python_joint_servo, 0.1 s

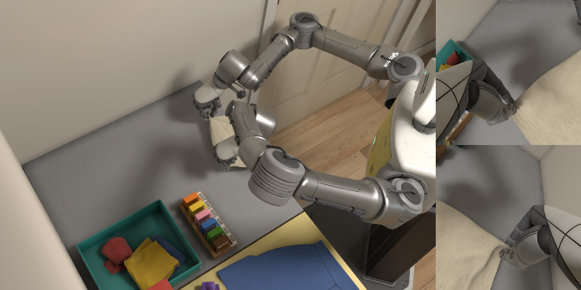R joints 67 41 -57 106 62 -80 42, 664 -65 66, -16 -10 -98, 84 52 -18, 0, tips 18 44 133, 17 60 134, 7 48 68, -11 47 60. L joints 115 47 -113 108 -95 65 -68, 554 102 83, -16 -9 -98, -86 -48 18, 0, tips 18 -45 133, 18 -58 134, 7 -48 68, -11 -46 60. Torso joints 577. Base. Camera 452 919 1504, 9 -52 -85, -96 -26 6
right.servo_j([1.171, 0.720, -1.002, 1.845, 1.077, -1.398, 0.730])
right.gripper.move(0.000)
right.move_thumb(0.018, 0.044, 0.133)
right.move_index(0.017, 0.060, 0.134)
right.move_middle(0.007, 0.048, 0.068)
right.move_ring(-0.011, 0.047, 0.060)
left.servo_j([2.012, 0.817, -1.970, 1.888, -1.657, 1.141, -1.182])
left.gripper.move(0.000)
left.move_thumb(0.018, -0.045, 0.133)
left.move_index(0.018, -0.058, 0.134)
left.move_middle(0.007, -0.048, 0.068)
left.move_ring(-0.011, -0.046, 0.060)
torso.move(0.577)
base.move(0.000, 0.000, 0.000)

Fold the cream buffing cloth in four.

right.servo_j([1.185, 0.686, -1.010, 1.799, 1.048, -1.401, 0.764])
right.move_thumb(0.019, 0.061, 0.126)
right.move_index(0.020, 0.044, 0.127)
right.move_ring(-0.011, 0.046, 0.061)
left.servo_j([1.993, 0.851, -1.974, 1.847, -1.668, 1.111, -1.289])
left.move_thumb(0.019, -0.059, 0.127)
left.move_index(0.021, -0.042, 0.127)
left.move_ring(-0.011, -0.045, 0.061)
